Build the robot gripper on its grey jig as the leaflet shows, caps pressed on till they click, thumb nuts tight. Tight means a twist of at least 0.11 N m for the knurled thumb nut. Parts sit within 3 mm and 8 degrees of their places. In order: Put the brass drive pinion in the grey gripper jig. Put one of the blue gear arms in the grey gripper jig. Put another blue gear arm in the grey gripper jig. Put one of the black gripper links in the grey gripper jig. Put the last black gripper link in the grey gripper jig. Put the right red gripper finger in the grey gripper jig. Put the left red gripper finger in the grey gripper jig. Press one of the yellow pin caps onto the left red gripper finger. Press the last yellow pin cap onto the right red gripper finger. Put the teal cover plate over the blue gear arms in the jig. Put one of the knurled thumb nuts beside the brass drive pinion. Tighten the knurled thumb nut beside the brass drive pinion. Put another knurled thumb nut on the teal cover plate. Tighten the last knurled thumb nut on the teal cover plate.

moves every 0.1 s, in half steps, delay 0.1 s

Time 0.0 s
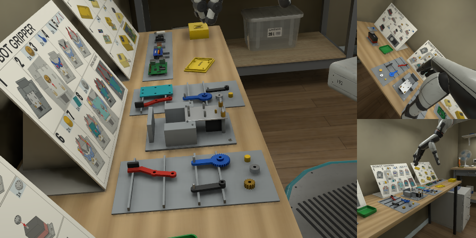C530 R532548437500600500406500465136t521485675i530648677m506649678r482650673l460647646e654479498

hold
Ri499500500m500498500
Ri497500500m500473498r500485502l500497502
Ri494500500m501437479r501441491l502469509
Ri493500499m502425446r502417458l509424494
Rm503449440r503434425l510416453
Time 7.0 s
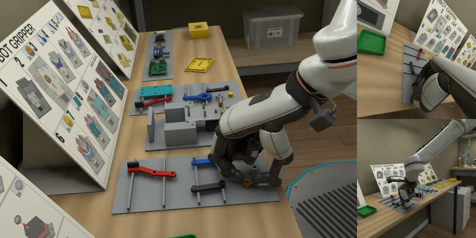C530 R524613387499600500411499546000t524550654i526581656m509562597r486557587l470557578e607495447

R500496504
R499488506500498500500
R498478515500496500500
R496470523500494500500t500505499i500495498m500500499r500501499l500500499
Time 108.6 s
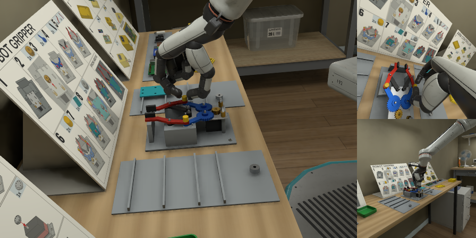C530 R498600449500600500413500550002t524549654i526582656m509563590r485560580l468559573e609483476

Rm499499510r500498509l501499504
Rm499500507l501500502
Rm500500503r500499506l501500502
Rm500501503
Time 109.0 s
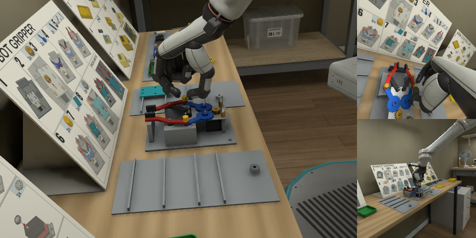C530 R499600449500600500413500550003t524548655i525585656m509561602r486557590l469557579e609483476

Rr500500502l500500502
Rl500500502
R502496501r500500501l500500502
R502490501l501500502
R501480503
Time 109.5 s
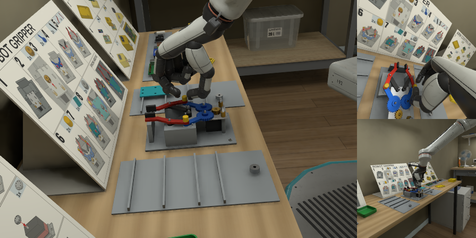C530 R499599449500600500413500550004t524548655i525585656m509561605r486557593l469556583e609483476

R501466503l501499501
R502458501
R502460501l500499501
R502472501
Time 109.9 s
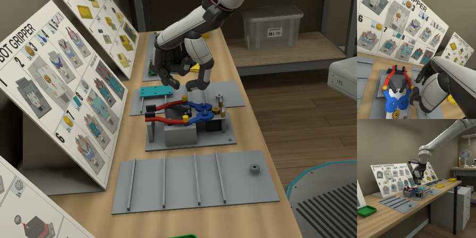C530 R499593449500600500413500550004t524548655i525585656m509562605r486557594l470556584e612482477

R499486502
hold
hold
hold
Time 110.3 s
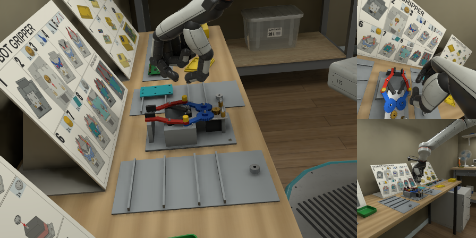C530 R498590449500600500413500550004t524548655i525585656m509562605r486557594l469555585e613482478

R502498501i500501501m500500501
Rt500495507i499508509m499501508
Rt500478519i499528521m498506532
Rt500459522i503547520m498537561
Rt500448512i507545509m499571560
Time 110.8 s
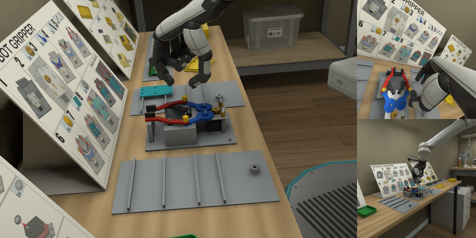C530 R498590449500600500413500550032t524532670i524608675m507564630r486557594l469555585e613482478

Rt498461501i505526499m502577533
Rt497480497i506513497m502542507
Rt498493498m502519499
hold
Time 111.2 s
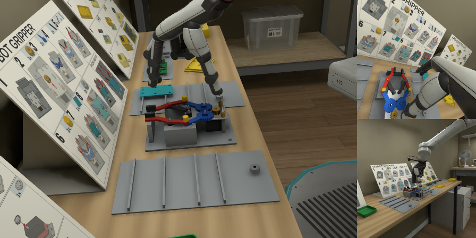C530 R498590449500600500413500550136t522485676i532645678m509643678r486557594l469555585e613482478

Rt500504501i501497500m500495500
R501498507500504500500t500510501i500490501m500488500
R497498514500508500500t500512501i500489500m500488500
R493500521500514500500t500512500m500488500
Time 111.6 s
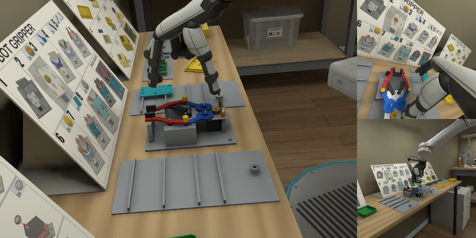C530 R498590449500600500414500552124t522493677i534638679m509638678r486557594l469555585e613482478

R489500528500520500500t499512500i500492499m500488500
R486500538500526500500t499512500i500489500m500488500
R484502546500532500500t500512500i500488500m500488500
R483502548500534500500t500511500i500488500m500488500
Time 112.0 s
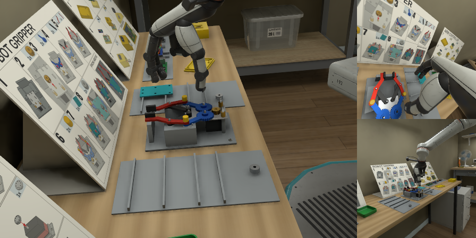C530 R495590456500600500424501565095t521508677i534626678m509622678r486557594l469555585e609483477

R484504546500532500500t500510500i500488500m500488500
R481504547502532501500t500510500i500488500m500488500
R481506547503534499500t500509500i500488500m500488500
R482508545503534499500t500509500i500488500m500495500
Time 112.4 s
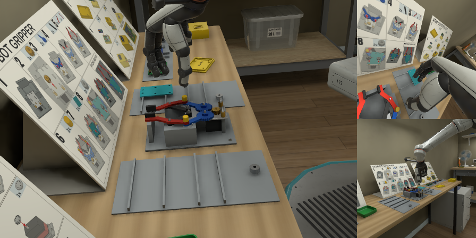C530 R491591466500600499443501582065t521522677i534610678m509606678r486557594l469555585e603486476

R484508546502532501500t500510500i500495500m500496500
R484508546502532501500t500499500m500499500
R485510544500532500500t500502499i500497499m500496499r500500498l501501499
R484514541500532500500t500502500i500497500m500499500r500501500l501500500
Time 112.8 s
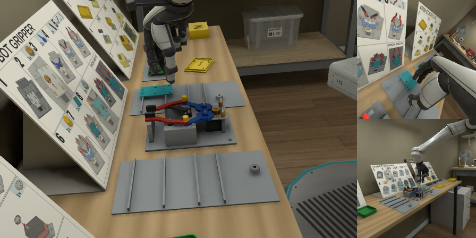C530 R487593476500600499466501594052t521528677i534603678m509601678r486557594l469555585e594490476

R484518541502532501500t500503500i500499500r500501500
R487522536502530501500t501506500i500498500m500498500r500500498l500500498
R490522531500526500500t500501500i500499500m500500501r500499500l500500501
R494520519500520500500t500504500i500498500m500499500r500500499l500500499
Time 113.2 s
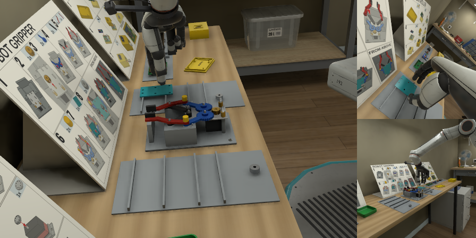C530 R483597484500600499490501599044t522533676i534599678m509598678r486557592l470556583e586496476

R497518510502514501500t500499500i500501500m500502500r500500501l500500501
R500512504502510501500r500500501
R501506503
R501500503500502500500
